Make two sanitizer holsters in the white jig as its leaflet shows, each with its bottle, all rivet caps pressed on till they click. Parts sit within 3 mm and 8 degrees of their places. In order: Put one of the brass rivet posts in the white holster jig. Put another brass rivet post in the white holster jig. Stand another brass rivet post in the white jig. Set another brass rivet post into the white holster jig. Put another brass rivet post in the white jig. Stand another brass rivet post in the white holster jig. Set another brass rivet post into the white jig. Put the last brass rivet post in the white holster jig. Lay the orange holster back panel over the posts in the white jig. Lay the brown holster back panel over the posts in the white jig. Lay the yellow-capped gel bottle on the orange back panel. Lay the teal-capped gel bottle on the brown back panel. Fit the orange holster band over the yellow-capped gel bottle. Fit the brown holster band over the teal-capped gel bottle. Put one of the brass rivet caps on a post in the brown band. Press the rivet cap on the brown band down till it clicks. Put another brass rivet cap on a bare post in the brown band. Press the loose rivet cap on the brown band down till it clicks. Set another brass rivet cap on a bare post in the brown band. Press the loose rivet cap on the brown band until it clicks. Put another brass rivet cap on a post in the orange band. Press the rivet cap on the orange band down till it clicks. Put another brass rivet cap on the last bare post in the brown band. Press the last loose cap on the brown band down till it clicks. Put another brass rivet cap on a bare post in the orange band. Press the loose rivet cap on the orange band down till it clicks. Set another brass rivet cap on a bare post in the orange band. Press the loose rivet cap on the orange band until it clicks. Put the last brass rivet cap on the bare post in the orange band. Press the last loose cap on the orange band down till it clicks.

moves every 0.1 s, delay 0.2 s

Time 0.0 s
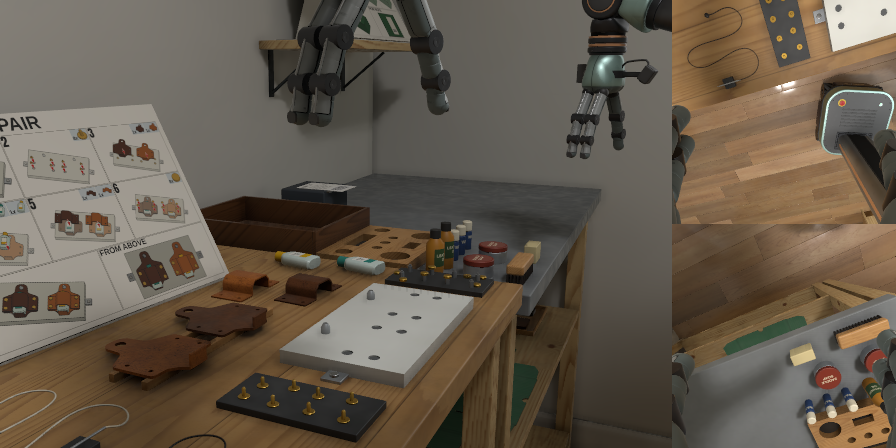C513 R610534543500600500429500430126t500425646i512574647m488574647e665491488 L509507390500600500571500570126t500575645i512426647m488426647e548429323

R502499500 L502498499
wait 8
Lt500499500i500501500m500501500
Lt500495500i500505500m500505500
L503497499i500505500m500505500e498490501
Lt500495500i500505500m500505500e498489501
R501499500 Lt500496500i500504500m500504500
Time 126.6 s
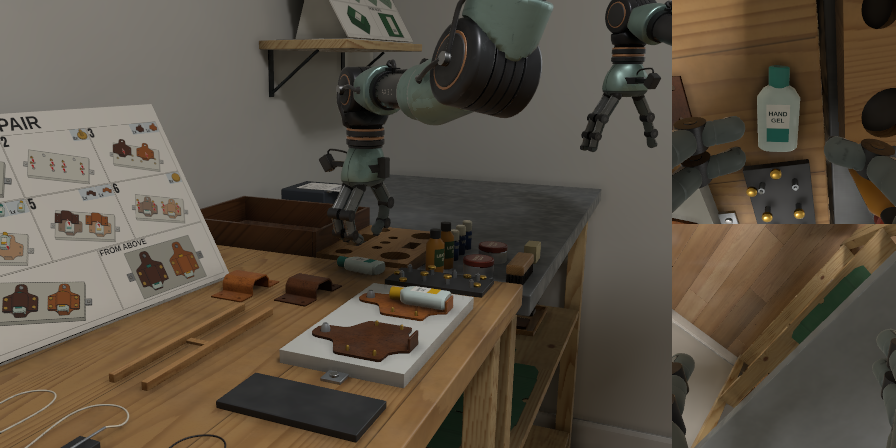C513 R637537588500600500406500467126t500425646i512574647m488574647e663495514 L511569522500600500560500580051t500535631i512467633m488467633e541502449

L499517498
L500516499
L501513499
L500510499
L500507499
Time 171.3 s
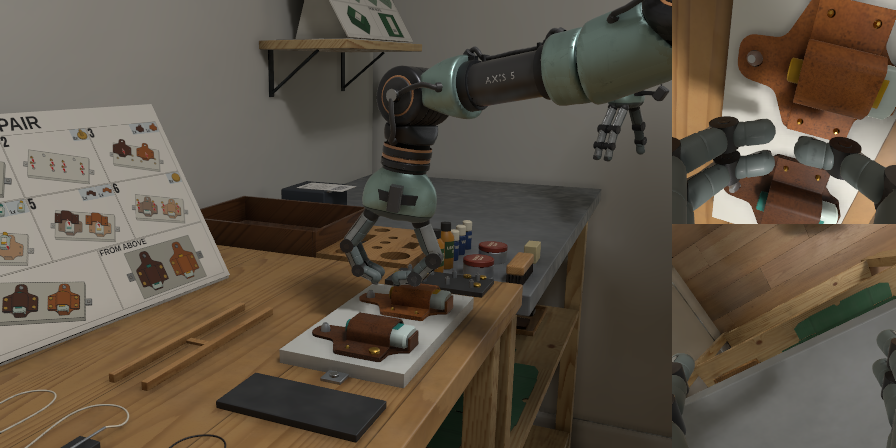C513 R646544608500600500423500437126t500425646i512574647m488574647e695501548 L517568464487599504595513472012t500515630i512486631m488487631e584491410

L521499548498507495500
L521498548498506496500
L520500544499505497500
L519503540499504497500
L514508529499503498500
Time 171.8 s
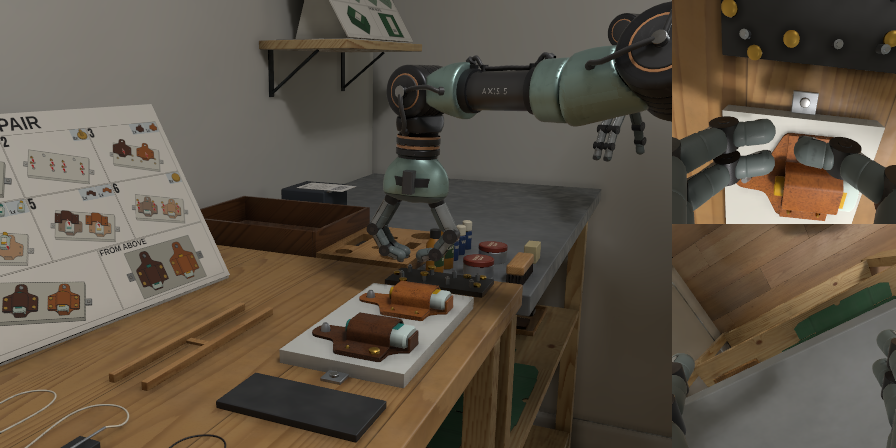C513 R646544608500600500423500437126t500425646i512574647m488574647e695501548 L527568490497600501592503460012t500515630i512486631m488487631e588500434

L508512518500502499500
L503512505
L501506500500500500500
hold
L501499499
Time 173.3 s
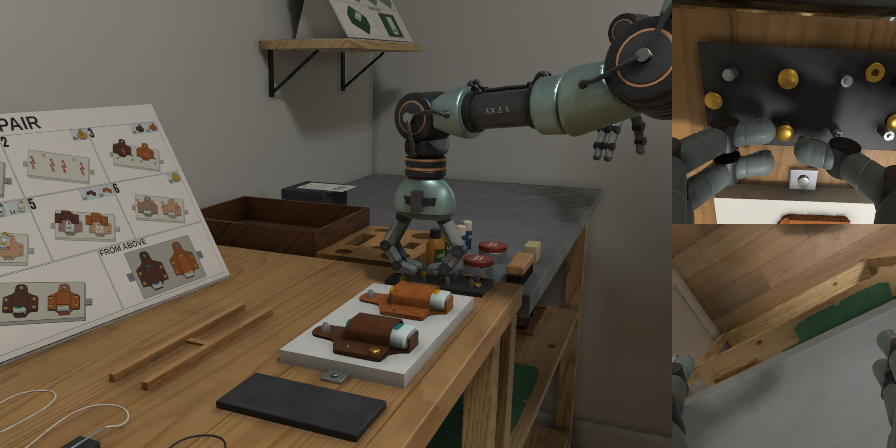C513 R646544608500600500423500437126t500425646i512574647m488574647e695501548 L532577501500600500590500457012t500515630i512486631m488487631e591502449

L501499499
hold
Lt500495500i500506500m500505500
hold
Lt500495500i500506500m500505500
Lt500501500i500501499m500505500
Lt500500499i500502499m500502500
Lt500498498i500503498m500500499
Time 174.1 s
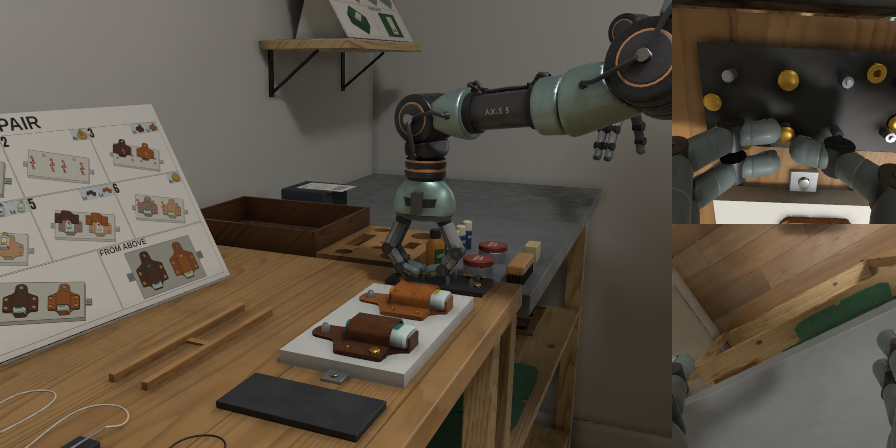C513 R646544608500600500423500437126t500425646i512574647m488574647e695501548 L532577501500600500590500457005t500512630i512490632m488491631e591502449

hold
L501497499i500504498m500500499
L501491499
L501482499
L499478493
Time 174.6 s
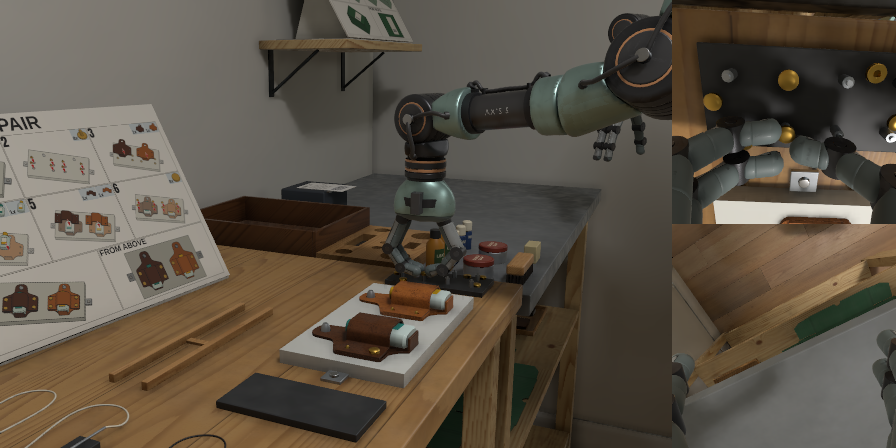C513 R646544608500600500423500437126t500425646i512574647m488574647e695501548 L532577501500600500590500457004t500512630i512490632m488493630e591502449

L493479481
L487484468
L482491456
L480497449
L480499448
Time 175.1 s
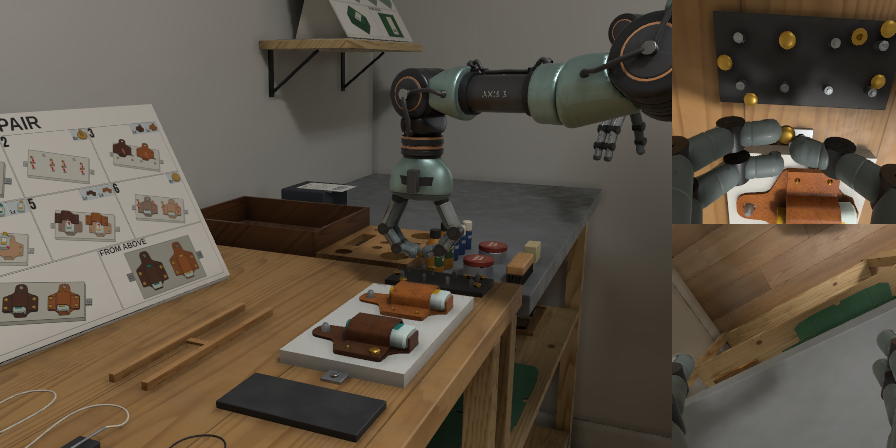C513 R646544608500600500423500437126t500425646i512574647m488574647e695501548 L529568494500600500590500457004t500512630i512490631m488493630e588501440

L479499448
L480499450
L479498448
L480498449
L480499449
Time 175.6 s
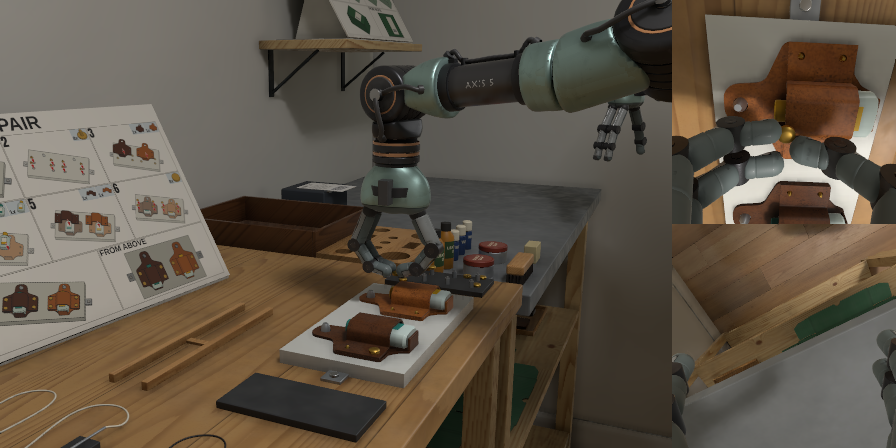C513 R646544608500600500423500437126t500425646i512574647m488574647e695501548 L517568466500600500590500457004t500512630i512490631m488493630e581493420

L480499448
L480500450
L482501456
L486505464
L493511479
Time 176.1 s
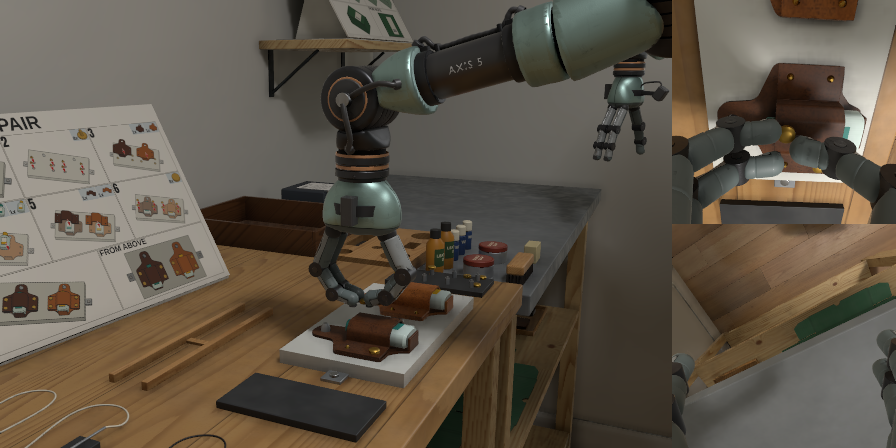C513 R646544608500600500423500437126t500425646i512574647m488574647e695501548 L506568439500600500590500457004t500512630i512490631m488493630e576483410

L498512491
hold
L502500500
hold
hold
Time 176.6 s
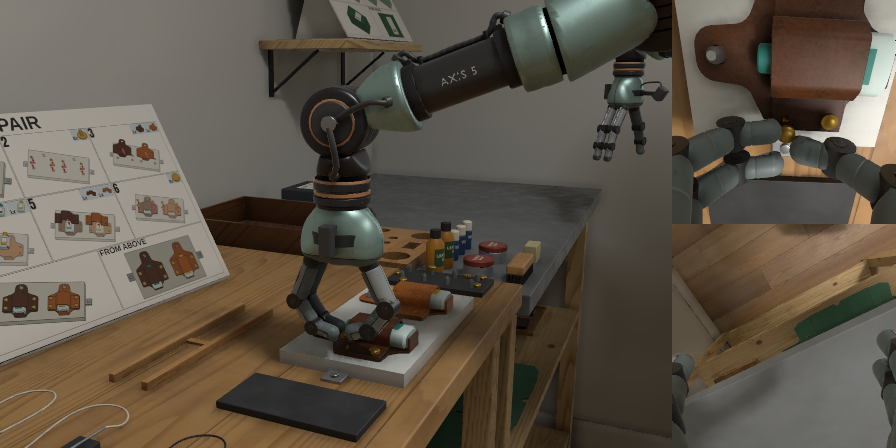C513 R646544608500600500423500437126t500425646i512574647m488574647e695501548 L502573428500600500590500457004t500512630i512490631m488493630e573482413

hold
hold
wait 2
L502500502
L502502503
L502504503
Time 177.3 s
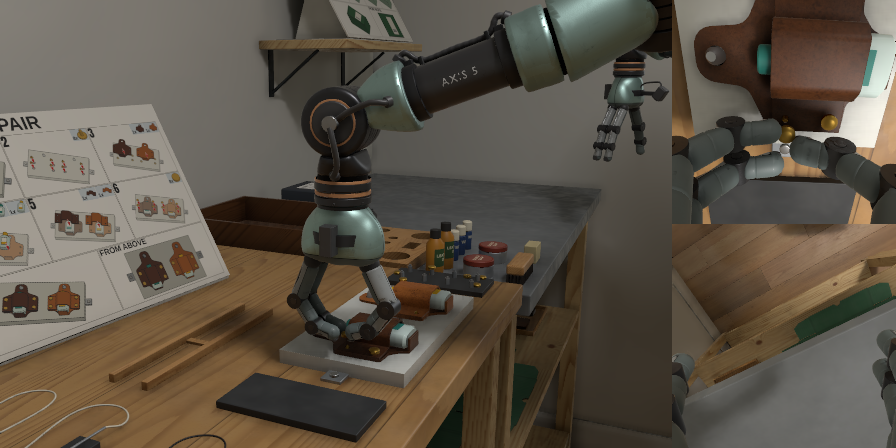C513 R646544608500600500423500437126t500425646i512574647m488574647e695501548 L502573428500600500590500457004t500512630i512490631m488493630e573482413

L502504501
L502503500
L502502500
L502502499
L501501499
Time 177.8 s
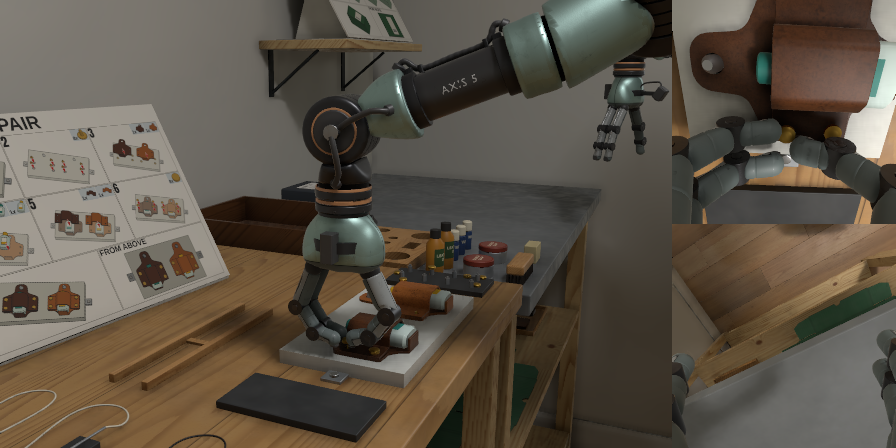C513 R646544608500600500423500437126t500425646i512574647m488574647e695501548 L502575429500600500590500457004t500512630i512490631m488493630e573483415

L501500500
hold
hold
hold
Li500503499
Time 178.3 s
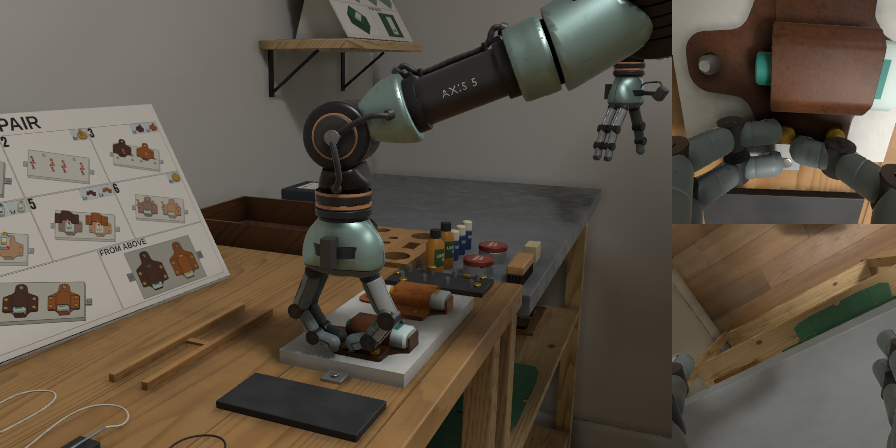C513 R646544608500600500423500437126t500425646i512574647m488574647e695501548 L502576429500600500590500457004t500512630i512490631m488493630e573484416

Lt500499499i500501499
Lt500501500i500499500
Lt500502500i500498500m500498500
Lt500504500i500497500m500496500
Li500496500m500496500
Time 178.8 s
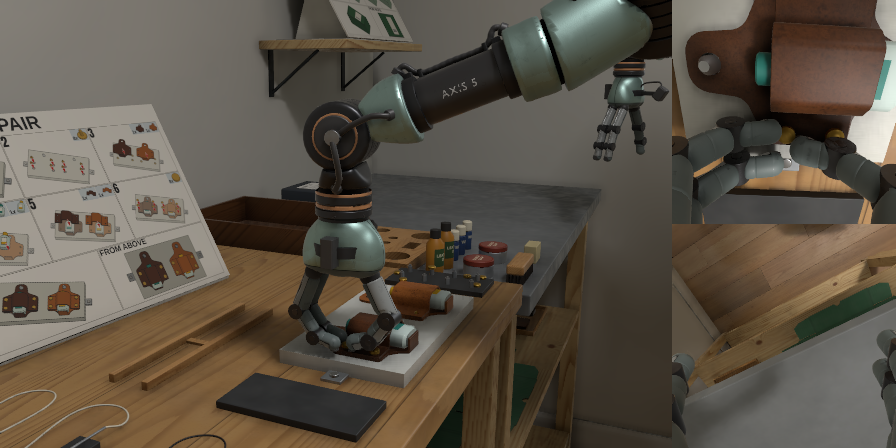C513 R646544608500600500423500437126t500425646i512574647m488574647e695501548 L502576429500600500590500457004t500513630i512490631m488493630e573484416

Lt500501500m500495501
hold
hold
L501495500
L501490500
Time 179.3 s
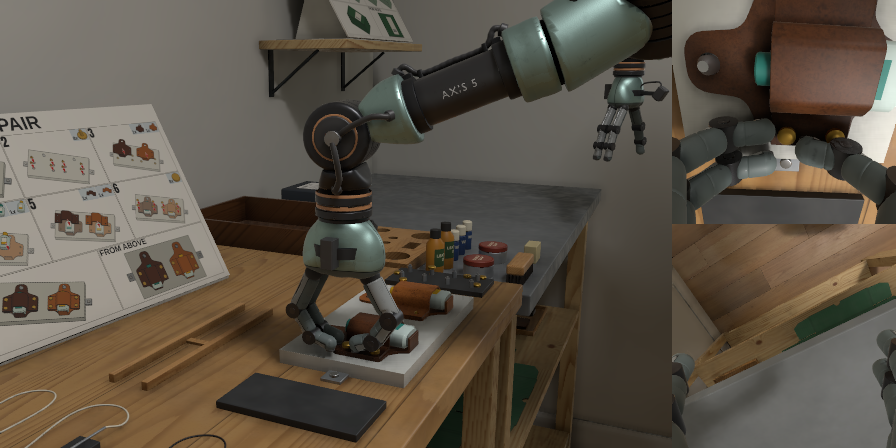C513 R646544608500600500423500437126t500425646i512574647m488574647e695501548 L502576429500600500590500457012t500516630i512486631m488487630e573484416

L497489503502500505500
L491491507505500510500
L489495510507500513500
L488496511508500515500
L491500509506500511500
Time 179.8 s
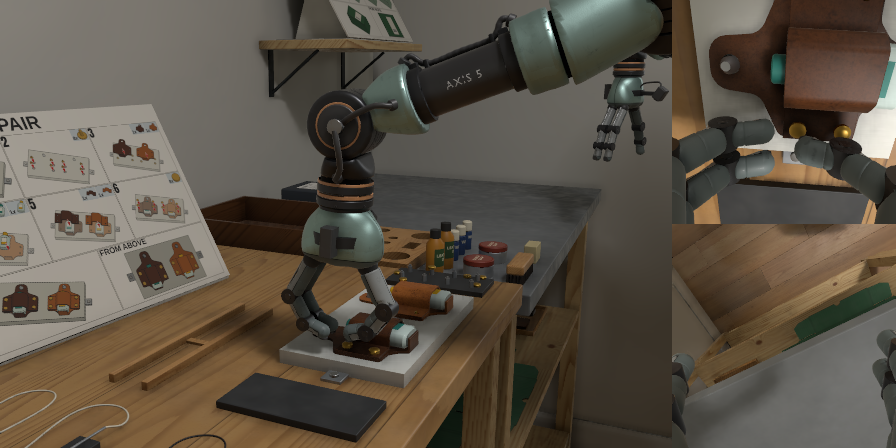C513 R646544608500600500423500437126t500425646i512574647m488574647e695501548 L500573431493600503590508457012t500516630i512486631m488487630e575483411

L497504504
L500509501
L500513500
L500515499
L501518499
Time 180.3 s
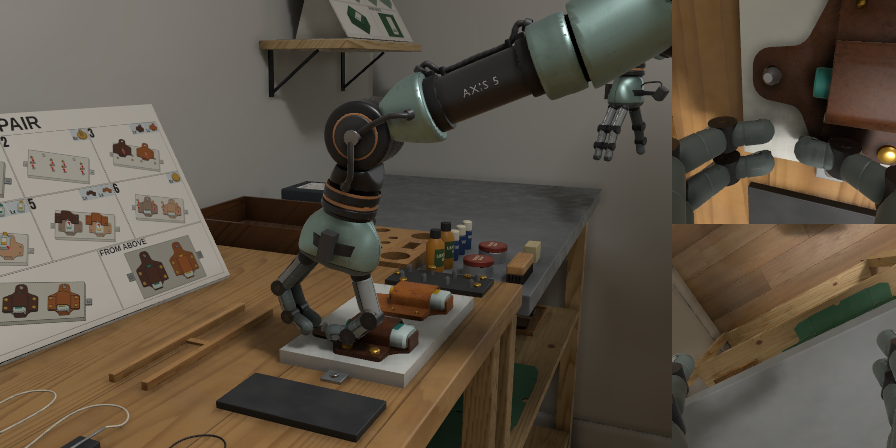C513 R646544608500600500423500437126t500425646i512574647m488574647e695501548 L495575435479597511587524458012t500515629i512486631m488487630e577483408

L501519499
L501519499t500504504
Lt500506506
L502518499t500508507
Lt500509508
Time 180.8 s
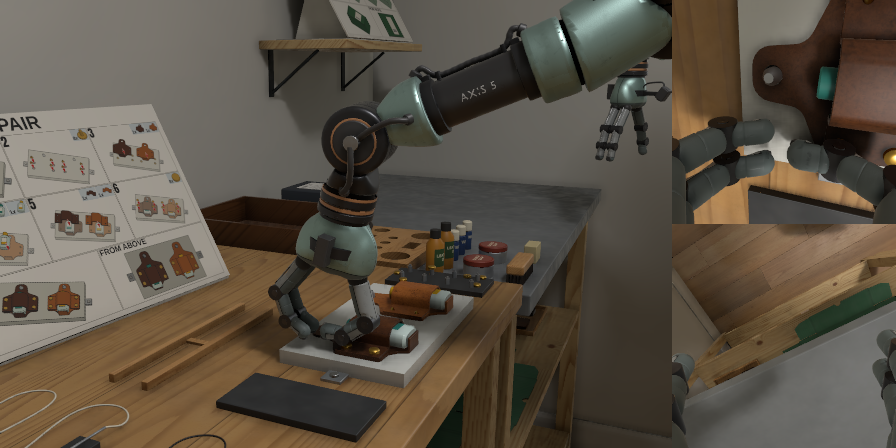C513 R647544608500600500423500437126t500425646i512574647m488574647e695501548 L494576434480597510588523457007t500510625i512486631m488487630e575485414

L503515499t500510509
L504505498t500511509
L505495498t500511508
L505485498t500511506
L505478501
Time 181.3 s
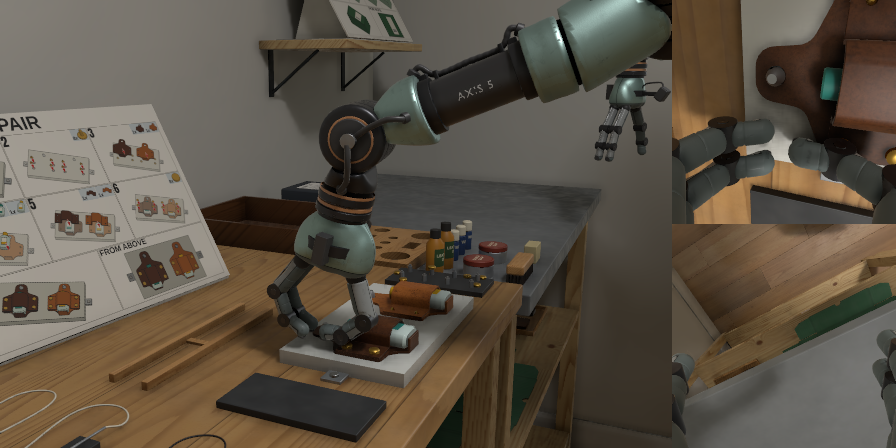C513 R646544608500600500423500437126t500425646i512574647m488574647e695501548 L494575435480597510588522457009t500513629i512486631m488487630e575484412

L508479508t500498498
L513488517500500500500t500494496
L518495530499500499500t500493496
L523498541499500498500
L526499547498500497500
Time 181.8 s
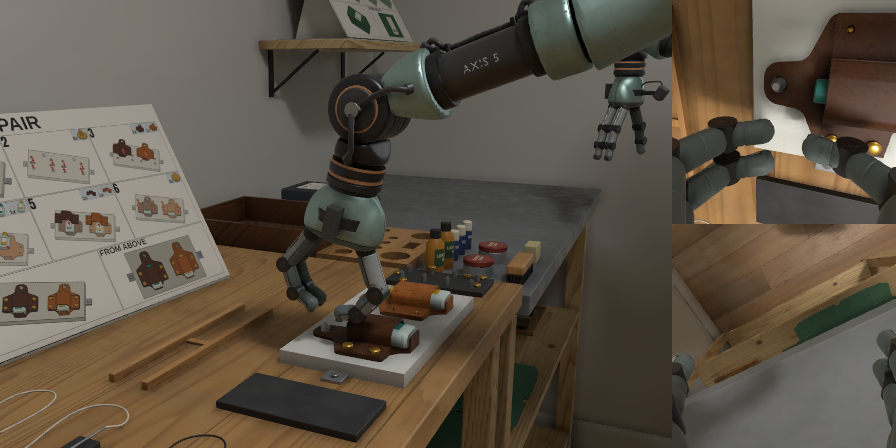C513 R646544608500600500423500437126t500425646i512574647m488574647e695501548 L497568438479597510588523458016t500519632i512486631m488487630e577480403

L527498549498500496500
L528498549498500495500
L528498548498500495500
L529499550498500495500
L528499549498500495500
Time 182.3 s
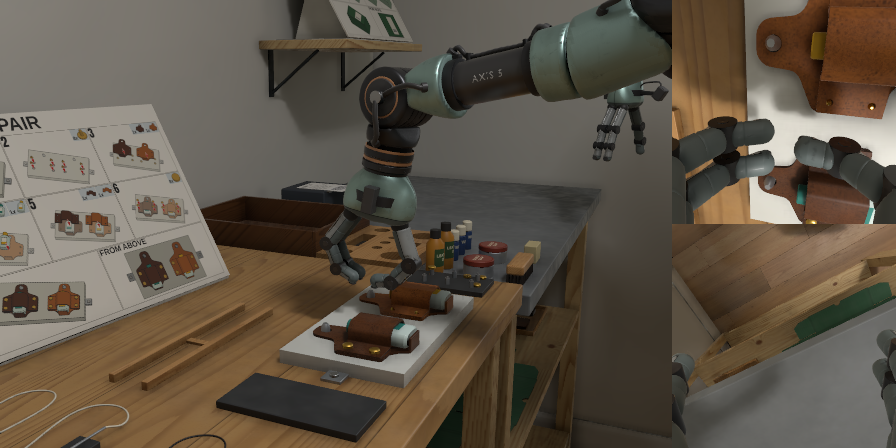C513 R646544608500600500423500437126t500425646i512574647m488574647e695501548 L510568462485599507589516457012t500515630i512486631m488487630e582490413

L528499549497500495500
L527499548497500495500
L528499549498500496500
L528499549499500496500
L526502544499500497500
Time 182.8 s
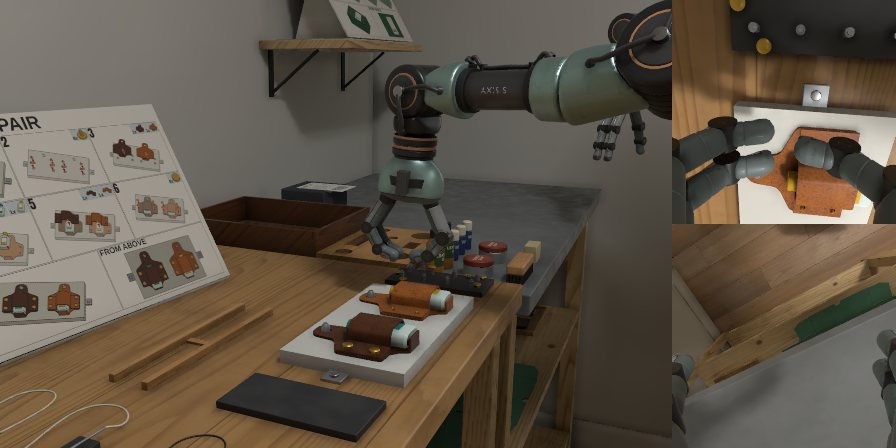C513 R646544608500600500423500437126t500425646i512574647m488574647e695501548 L525568489495600502590506457012t500515630i512486631m488487630e588500435

L522505538499500498500
L514511522
L507514509500500499500
L502510501
hold
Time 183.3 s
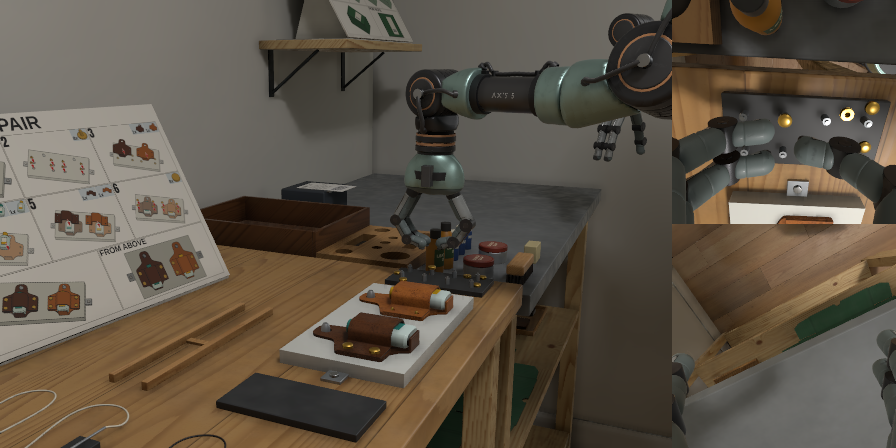C513 R646544608500600500423500437126t500425646i512574647m488574647e695501548 L537570511499600500590501457012t500515630i512486631m488487630e594503455

L501499499
hold
L501500500
L501504501
L502506502
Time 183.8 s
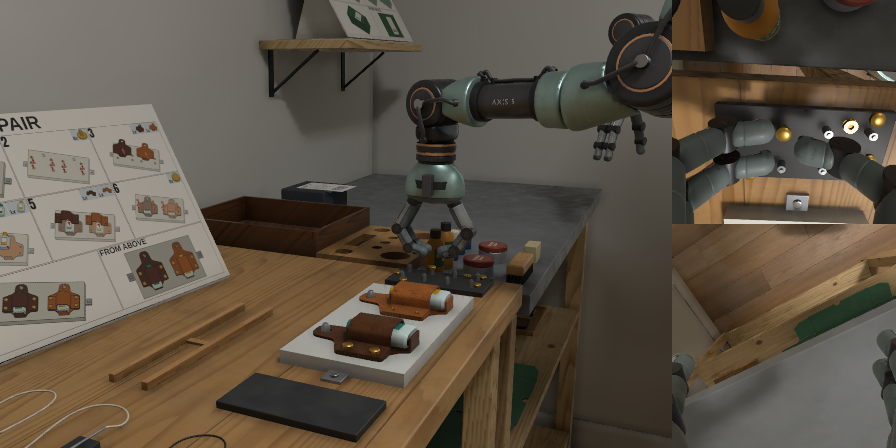C513 R646544608500600500423500437126t500425646i512574647m488574647e695501548 L537573511500600500590500457012t500515630i512486631m488487630e594502456

L502506501
L501506500
L500505499
L501503499
L501501499
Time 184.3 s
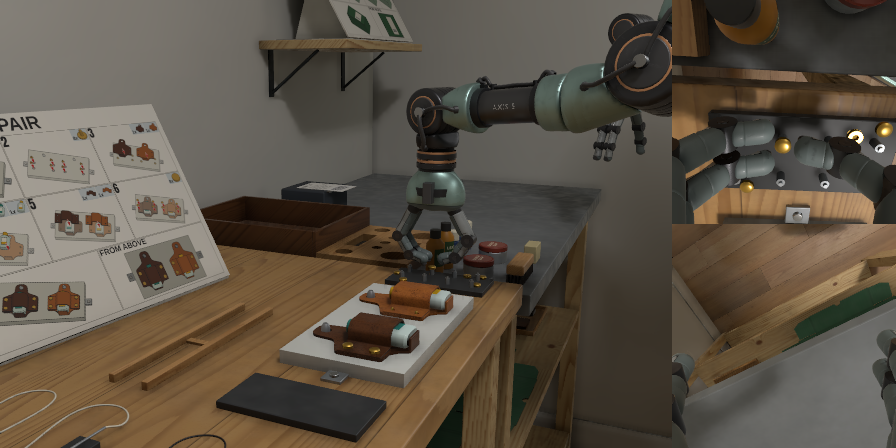C513 R646544608500600500423500437126t500425646i512574647m488574647e695501548 L537576512500600500590500457012t500515630i512486631m488487630e594502457

hold
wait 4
L500499499
hold
hold
Li500502499m500501500
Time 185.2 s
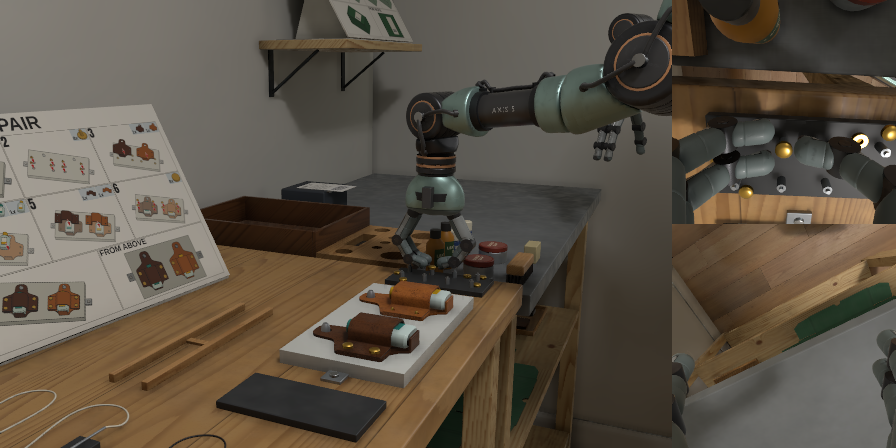C513 R646544608500600500423500437126t500425646i512574647m488574647e695501548 L537578512500600500590500457012t500515630i512486631m488487630e594502457

Lt500496499i500506499m500505500
hold
Lt500495500i500505500m500505500
Lt500501500i500505500m500501500
Li500505500m500500499
Lt500499498i500500499m500502498
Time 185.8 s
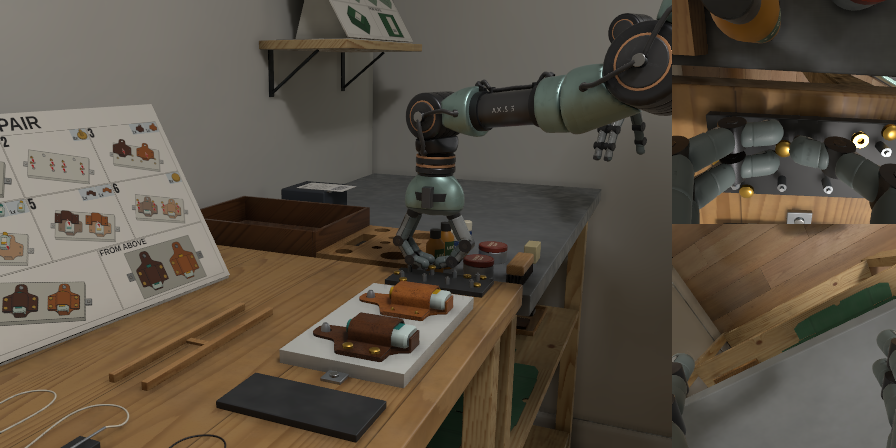C513 R646544608500600500423500437126t500425646i512574647m488574647e695501548 L537577512500600500590500457004t500512630i512492630m488490631e594502457

Lt500497499i500499499m500503499
hold
L501498499
L501497499
L501490499
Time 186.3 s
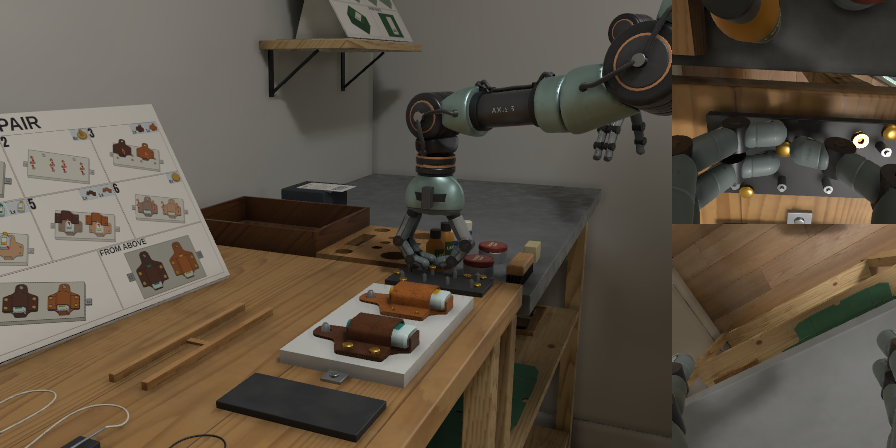C513 R646544608500600500423500437126t500425646i512574647m488574647e695501548 L537577512500600500590500457003t500512630i512493630m488490631e594502457

L501481499
L499478491500501500500
L495479479500502500500
L491485464500504500500
L487493453500506500500
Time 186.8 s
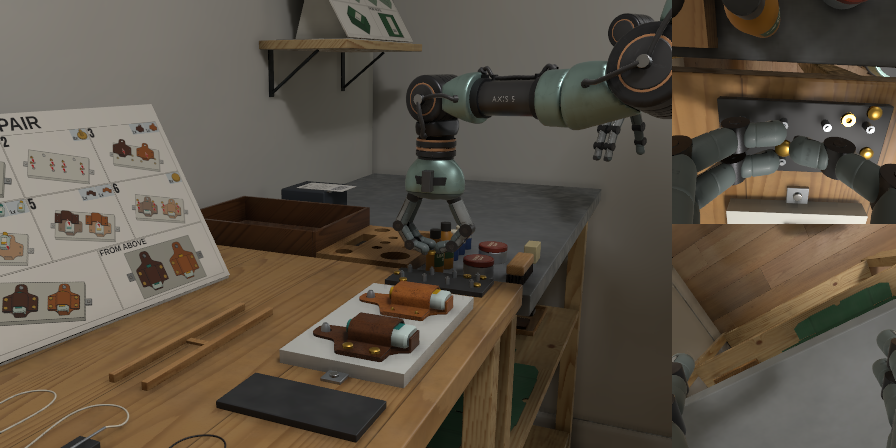C513 R646544608500600500423500437126t500425646i512574647m488574647e695501548 L537570509500600500590500456003t500512630i512493630m488490631e594503455

L486498447500508500500
L485499445500508500500
L485499447500508499500
L485499447499509499500
L485499447499509500500
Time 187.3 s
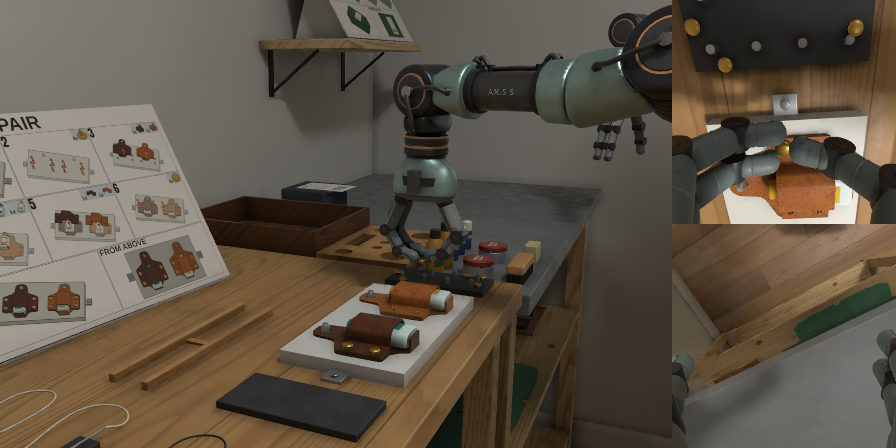C513 R646544608500600500423500437126t500425646i512574647m488574647e695501548 L530568486500600500584501446003t500512630i512493630m488490631e589501432

L486499446500508500500
L487500448500507500500
L487501452500506500500
L491504464500504500500
L495509479500502501500
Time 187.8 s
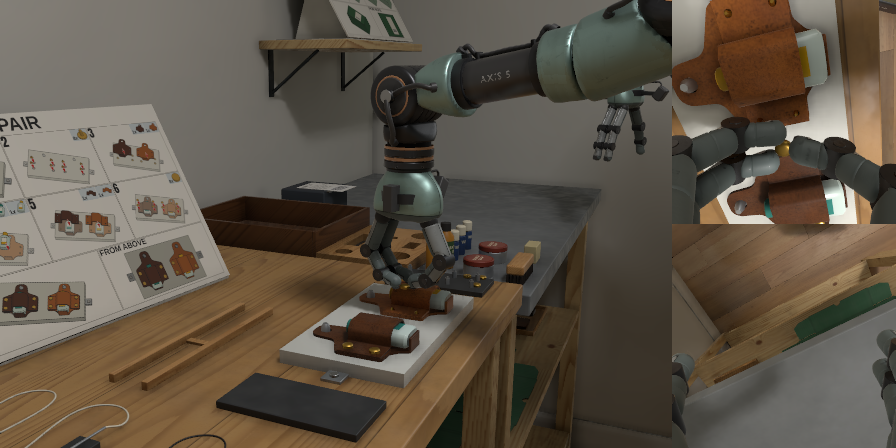C513 R646544608500600500423500437126t500425646i512574647m488574647e695501548 L521568455501600500574499433003t500512630i512493630m488490631e583490410

L499508492500501501500
L501503498
hold
Lm500504497
hold
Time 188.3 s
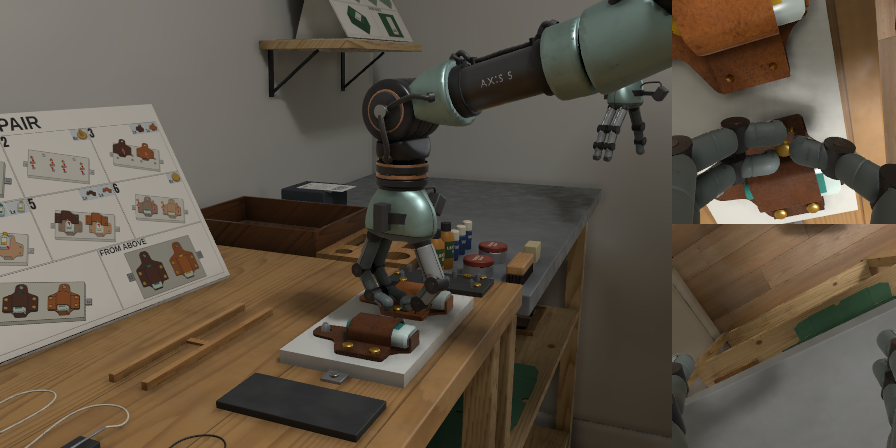C513 R646544608500600500423500437126t500425646i512574647m488574647e695501548 L519571447500600500572500431003t500512630i512493630m488490631e582486406

L503502499
L505507498
L506508498
L504506499
L502504499
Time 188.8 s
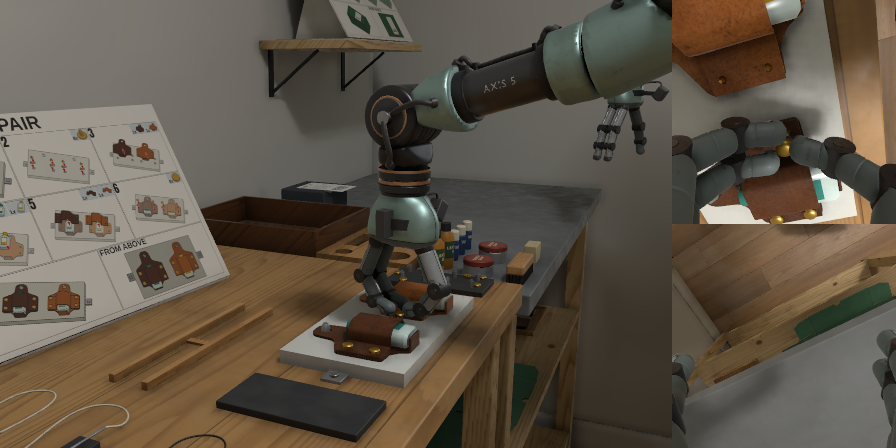C513 R646544608500600500423500437126t500425646i512574647m488574647e695501548 L520574447500600500572500431003t500512630i512493630m488490631e582487406

L501503500
L501502500
L501501500m500502500
L501501500
hold
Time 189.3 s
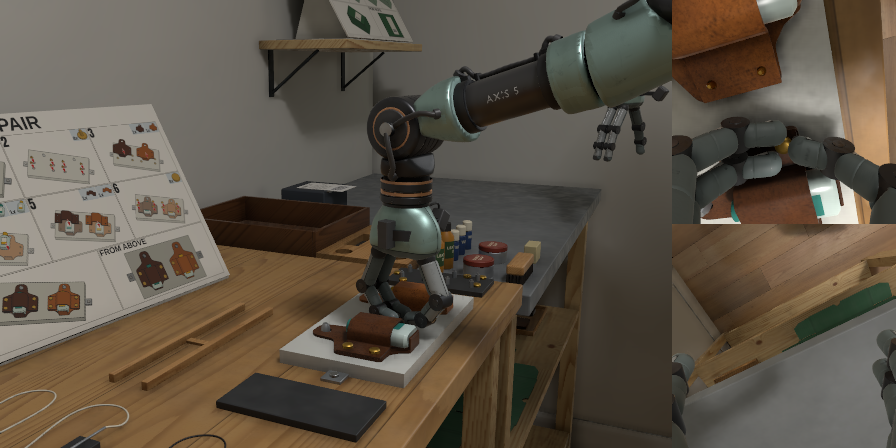C513 R646544608500600500423500437126t500425646i512574647m488574647e695501548 L520576447500600500572500431002t500511629i512493630m488491630e583488407

Lm500502499
hold
hold
hold
hold
hold
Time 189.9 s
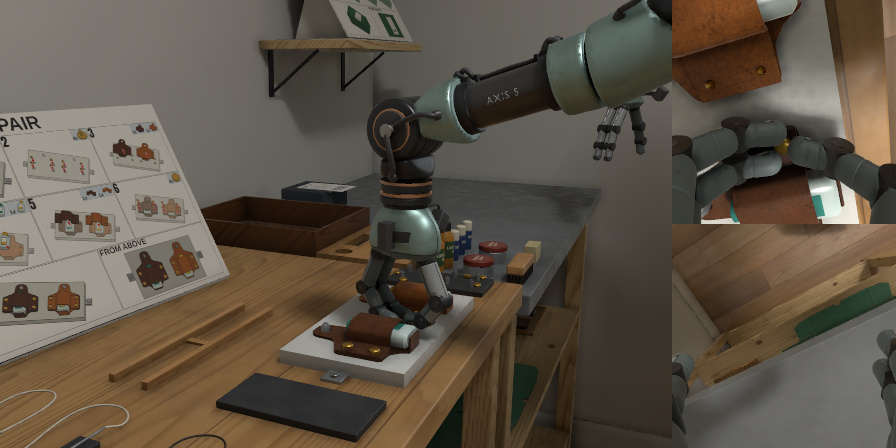C513 R646544608500600500423500437126t500425646i512574647m488574647e695501548 L520576446500600500572500431002t500511629i512493630m488491631e583489408

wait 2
Lt500499500m500501499
Lt500499500m500501500
Lt500501500i500499500m500499500
Lt500503500i500497500m500497500
Lt500504500i500496500m500496500
hold
Li500496500m500497500
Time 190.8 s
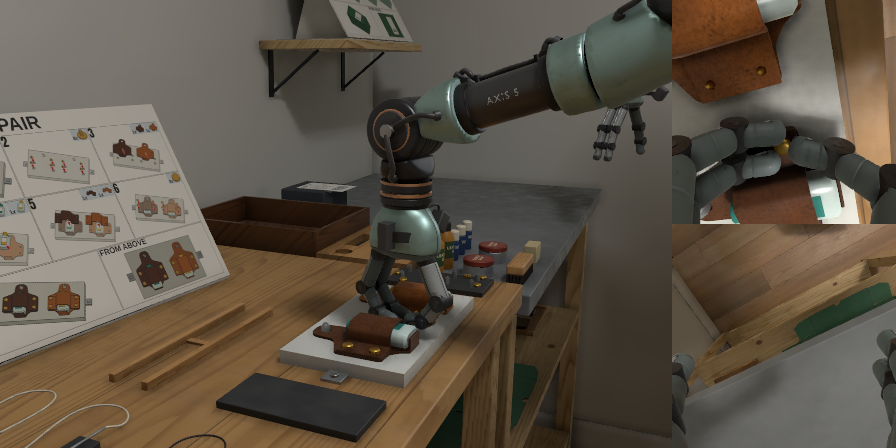C513 R646544608500600500423500437126t500425646i512574647m488574647e695501548 L520577447500600500572500431004t500512629i512492630m488490631e583489408

Li500497501
L502496500i500497501
L502492500
L499490501502500502500
L493491505506500506500
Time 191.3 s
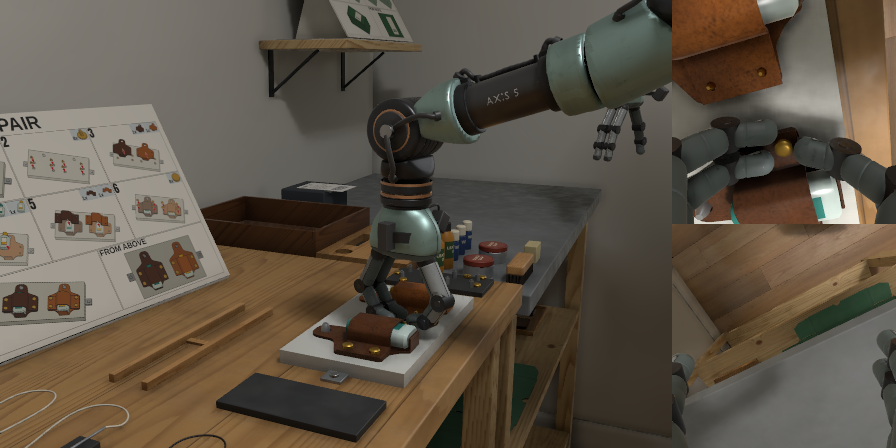C513 R646544608500600500423500437126t500425646i512574647m488574647e695501548 L520576447500600500572500431011t500515629i512487630m488486631e583489407

L488493509510500510500
L487495511511500512500
L489498509510500510500
L495503505
L499507502502500502500
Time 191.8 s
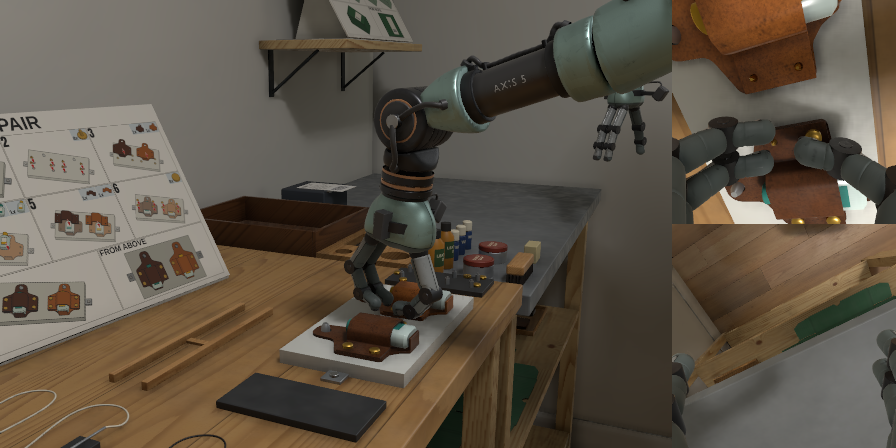C513 R646544608500600500423500437126t500425646i512574647m488574647e695501548 L515573450487598512571517432012t500515629i512486630m488486631e583485402

L500512501
L500514500t500500501
L499518500
L498520500t500501503
L498520500t500502505
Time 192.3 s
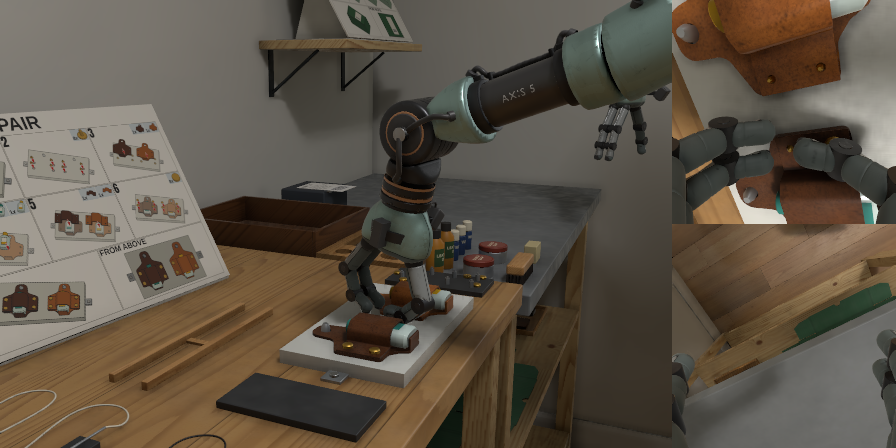C513 R646544608500600500423500437126t500425646i512574647m488574647e695501548 L513575452483597516570524433011t500514627i512486630m488486631e584487403

Lt500503506
L498519501502500501500t500504507
hold
Lt500505507
L498515501t500505507
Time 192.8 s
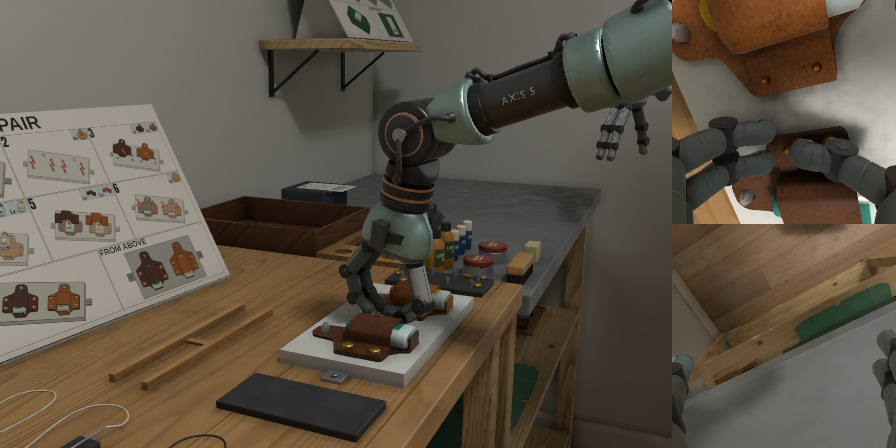C513 R647544608500600500423500437126t500425646i512574647m488574647e695501548 L513576451484598514570521432009t500512626i512486630m488486631e584488406

L499505501t500505507
L500494500t500505506
L501484500
L503478503502498502500
L506481509501495501500t500498497
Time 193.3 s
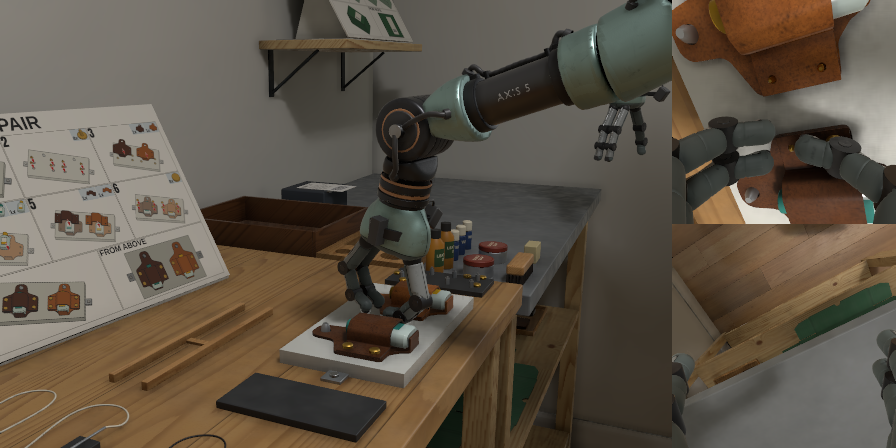C513 R646544608500600500423500437126t500425646i512574647m488574647e695501548 L513574452484598515570522432014t500517633i512486630m488486631e584486403

L509489519500489499500t500497496
L511495533498477497500
L512499543497467496500t500499498
L511499546497461495500
L511499543498459494500
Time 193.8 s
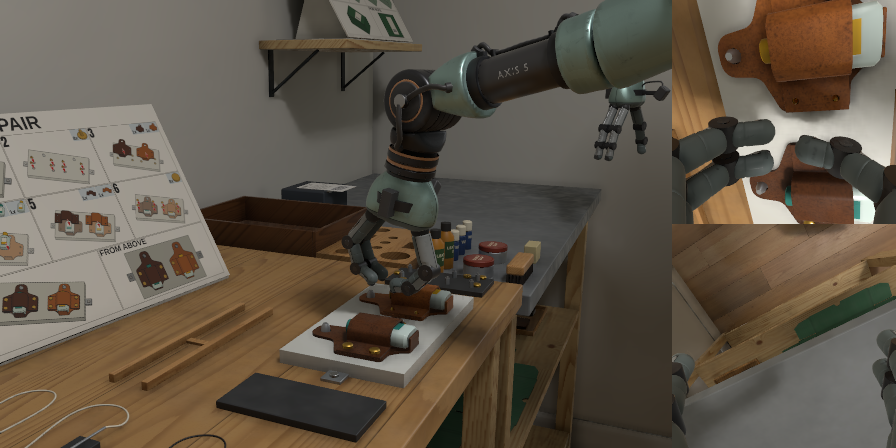C513 R646543608500600500423500437126t500425646i512574647m488574647e695501548 L515568460483598512582521447012t500516630i512486630m488486631e584487404

L511498540499459493500
L512498540500458493500
L512498540501458494500
L512501541502460494500
L511505539503467495500
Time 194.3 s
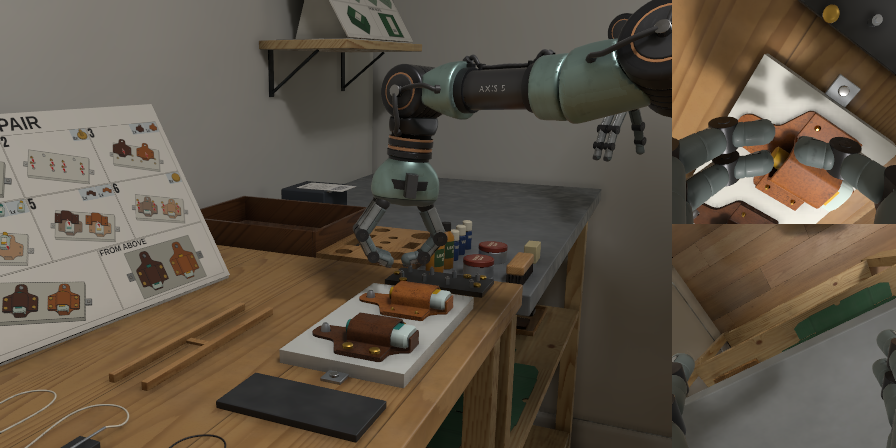C513 R646544608500600500423500437126t500425646i512574647m488574647e695501548 L521568483491600499598509517012t500515630i512486630m488486631e586499432

L510509532502475497500
L507514518501484499500
L503515505501493500500
L502509500
hold
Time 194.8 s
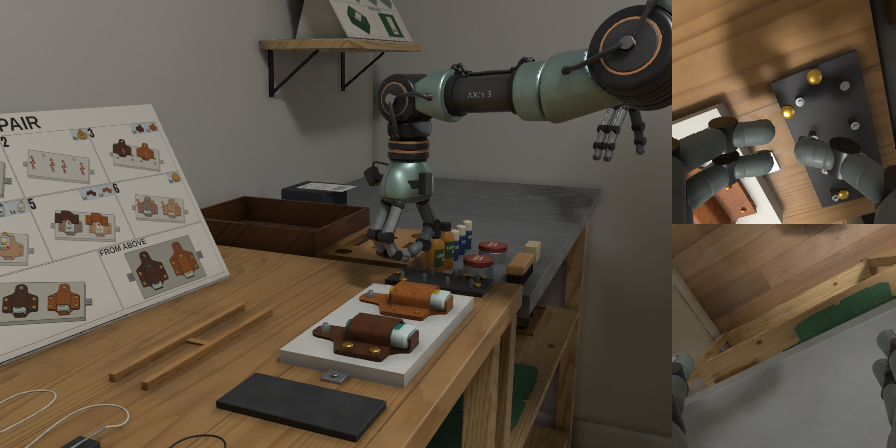C513 R646544608500600500423500437126t500425646i512574647m488574647e695501548 L526572501500600499575501566012t500515630i512486630m488486631e586499451

hold
hold
L500503500
L500506500
L501507500
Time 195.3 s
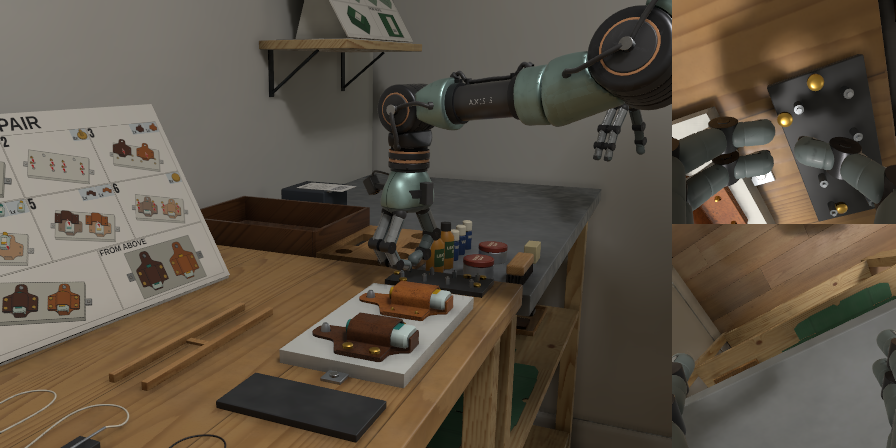C513 R646544608500600500423500437126t500425646i512574647m488574647e695501548 L526574501500600500574500567012t500515630i512486630m488486631e587499451

L501506499
L501505499
L501504500
L501504500
L501504500
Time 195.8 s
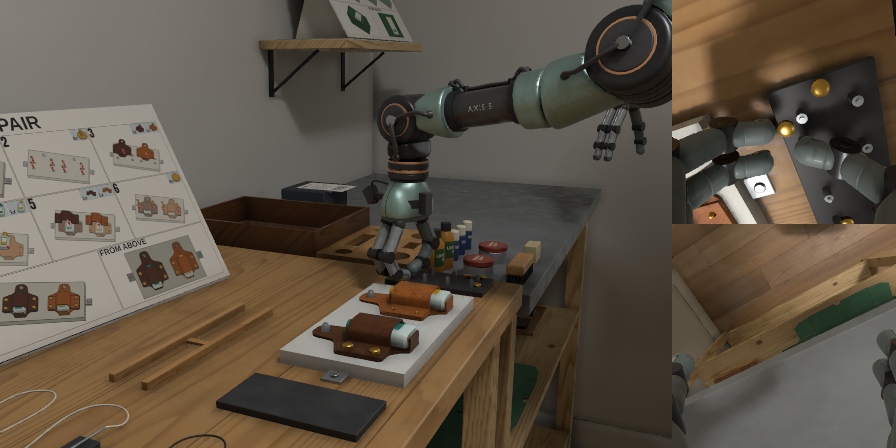C513 R646544608500600500423500437126t500425646i512574647m488574647e695501548 L526578501500600500574500567012t500515630i512486630m488486631e586499453

hold
hold
hold
Lt500495500i500505500m500505500
hold
Li500505500m500505500
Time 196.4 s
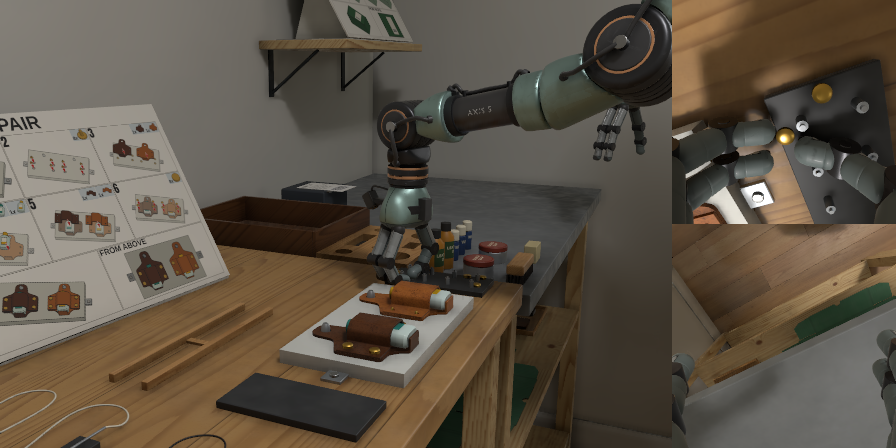C513 R646544608500600500423500437126t500425646i512574647m488574647e695501548 L526580501500600500574500567012t500515630i512486630m488486631e586498454

Lt500499500i500502500m500505500
Lt500501500i500500499m500505500
Lt500499499i500502499m500500499
Lt500498498m500499499
hold
